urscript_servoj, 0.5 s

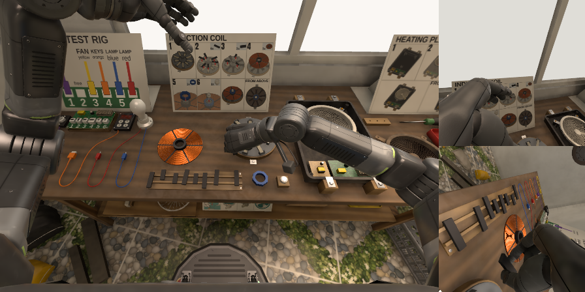R joints 56 42 -67 112 71 -51 -53, 439 -46 89, 48 12 -87, -24 97 0, 2, tips 15 34 124, 16 59 125, 6 44 64, -10 41 57, -22 41 51. L joints 68 28 -26 113 61 -86 71, 492 59 421, 9 -73 -68, -99 1 -14, 96, tips 15 12 123, 21 -106 124, 4 -106 125, -13 -107 122, -28 -104 102. Torso joints 303. Base. Head 0 52. Camera 83 0 585, 59 0 -81, 0 -100 0
servoj([0.9724, 0.7334, -1.1708, 1.9634, 1.2403, -0.8942, -0.9184]) # right
rq_move(249) # right
set_thumb([0.015, 0.034, 0.124]) # right
set_index([0.016, 0.059, 0.125]) # right
set_middle([0.006, 0.044, 0.064]) # right
set_ring([-0.010, 0.041, 0.057]) # right
set_little([-0.022, 0.041, 0.051]) # right
servoj([1.1916, 0.4970, -0.4562, 1.9781, 1.0580, -1.4972, 1.2352]) # left
rq_move(0) # left
set_thumb([0.015, 0.012, 0.123]) # left
set_index([0.021, -0.106, 0.124]) # left
set_middle([0.004, -0.106, 0.125]) # left
set_ring([-0.013, -0.107, 0.122]) # left
set_little([-0.028, -0.104, 0.102]) # left
set_torso([0.303])
set_base([0.000, 0.000, 0.0000])
set_head([0.0001, 0.9066])

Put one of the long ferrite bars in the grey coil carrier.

servoj([1.1118, 0.5405, -1.0866, 1.2978, 1.7425, -1.1238, -1.7233]) # right
rq_move(255) # right
set_thumb([0.017, 0.046, 0.121]) # right
set_index([0.018, 0.049, 0.122]) # right
set_middle([0.006, 0.045, 0.062]) # right
set_ring([-0.011, 0.044, 0.055]) # right
set_little([-0.021, 0.041, 0.051]) # right
servoj([1.1917, 0.4976, -0.4554, 1.9797, 1.0591, -1.4981, 1.2359]) # left
